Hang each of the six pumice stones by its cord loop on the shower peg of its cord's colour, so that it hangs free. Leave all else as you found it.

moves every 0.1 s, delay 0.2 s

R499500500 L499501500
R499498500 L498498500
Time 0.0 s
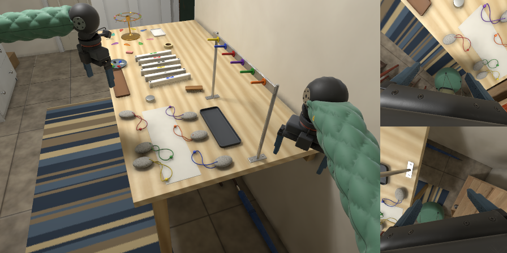C542 R573638368500600500581500441110e559600245 L418623450500600500581500441110e293589451

R498492500e500493499 L498492500e503490500
R498483500e500484499 L498484499e503482500
R498476500e500479499 L499477499e504477501
R499474499e500479499 L499475500e504476501
R499476500e500479499 L499477500e504476500
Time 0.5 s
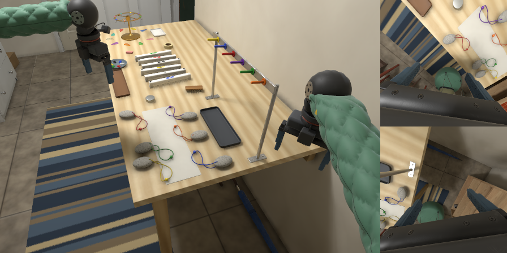C542 R573632368500600500581500441110e559597245 L418618450500600500581500441110e293586450

R499479500e500480499 L498479500e503478500
R498481500e500481499 L498482500e503480501
R498479500e500480499 L499480500e503478501
R499479500e500479499 L499480499e503477501
R499480499e500479498 L498480499e503477501
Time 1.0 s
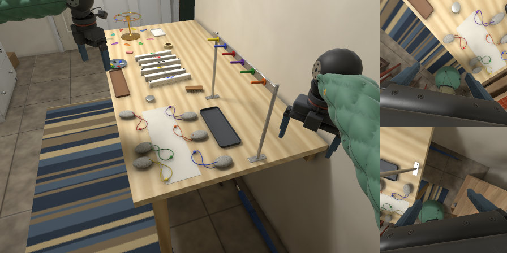C542 R573620368500600500581500441110e559586245 L418606450500600500581500441110e293574450

R499484499e500480498 L498485500e502478501
R498491500 L499492500
hold
hold
hold
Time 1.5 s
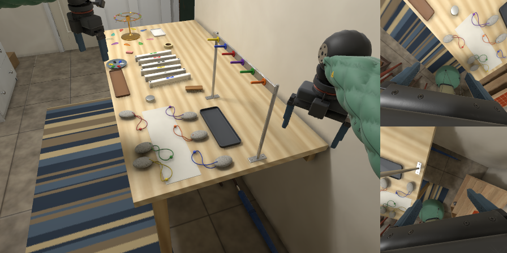C542 R573613368500600500581500441110e559575245 L418599450500600500581500441110e293564451

hold
R490504500500501500460 L488500502
R480510502500503500460 L477501506
R464517504500505499460 L461501511
R452523505500507499460 L449501515e458509488
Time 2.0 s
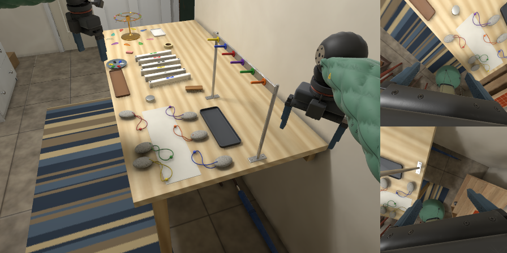C542 R571614368499600500580500440110e559576245 L415598451500600500581500441110e292565450

R444528506500508500460 L442500516e453510484
R442530506500508501460 L445500515e455511483
R442532506500508501479 L458501512
R442531506500508500500e501504513 L473501508
R441531507500509500500e501503516 L486501504
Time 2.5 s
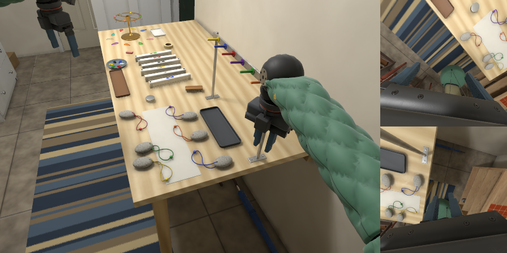C542 R545628371500600500571499430022e559579247 L389599458500600500581500441110e269571443

R440531507500509501500e501505519
R440531506500508501500e500506524
R441530506501508500500e500506525
R441530506501508500500e499506529 L498500499
R442530506500508501500
